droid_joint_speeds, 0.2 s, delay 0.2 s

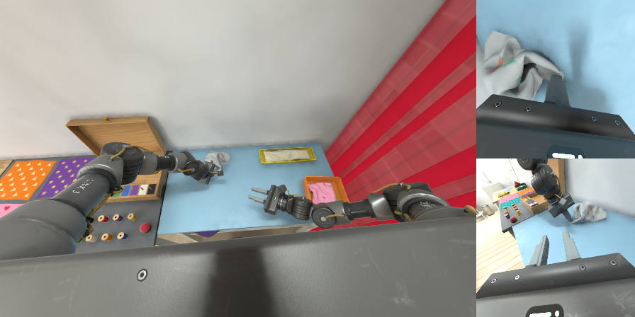R joints 32 45 -107 104 30 3 37, 368 -92 157, 46 84 -28, 88 -48 0, 28. L joints 60 12 -120 65 -24 -23 24, 553 108 16, 35 -16 -92, -83 39 -39, 0. Torso joints 916. Base. Head -5 57. Camera 118 -7 839, 54 -5 -84, -9 -100 0

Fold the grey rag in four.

[0.00, 0.00, 0.00, 0.00, 0.00, 0.00, 0.00, 0.74, 0.00, 0.05, 0.00, 0.13, 0.01, -0.08, 0.01, 1.00, 0.000, 0.000, 0.000, 0.00, 0.00, 0.00]
